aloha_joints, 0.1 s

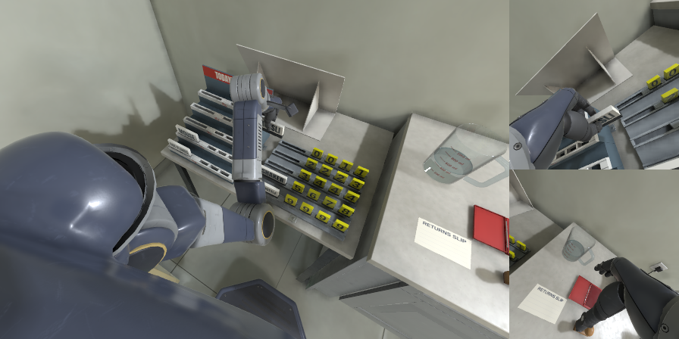R joints 60 69 -48 99 56 -97 17, 516 -339 1119, 0 0 -100, 100 0 0, 96, tips 15 -12 123, 21 106 124, 4 106 125, -13 107 122, -28 104 102. L joints -19 38 41 96 -13 -87 -24, 565 272 967, 3 3 -100, -100 -7 -3, 0, tips 15 -37 124, 16 -57 126, 7 -44 64, -10 -41 57, -21 -40 52. Torso joints 620. Base. Head 32 56. Camera 94 37 1470, 48 30 -83, 53 -85 0
[-0.339, 0.660, 0.716, 1.669, -0.219, -1.510, -0.412, 0.00, 0.015, -0.037, 0.124, 0.016, -0.057, 0.126, 0.007, -0.044, 0.064, -0.010, -0.041, 0.057, -0.021, -0.040, 0.052, 1.040, 1.206, -0.838, 1.720, 0.977, -1.695, 0.296, 1.00, 0.015, -0.012, 0.123, 0.021, 0.106, 0.124, 0.004, 0.106, 0.125, -0.013, 0.107, 0.122, -0.028, 0.104, 0.102, 0.620, 0.000, 0.000, 0.000, 0.561, 0.970]

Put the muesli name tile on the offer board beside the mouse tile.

[-0.211, 0.678, 0.734, 1.664, -0.163, -1.549, -0.540, 0.00, 0.017, -0.049, 0.120, 0.018, -0.046, 0.121, 0.007, -0.045, 0.063, -0.010, -0.042, 0.056, -0.021, -0.041, 0.051, 1.041, 1.206, -0.838, 1.719, 0.977, -1.695, 0.295, 1.00, 0.015, -0.012, 0.123, 0.021, 0.106, 0.124, 0.004, 0.106, 0.125, -0.013, 0.107, 0.122, -0.028, 0.104, 0.102, 0.620, 0.000, 0.000, -0.001, 0.559, 0.970]
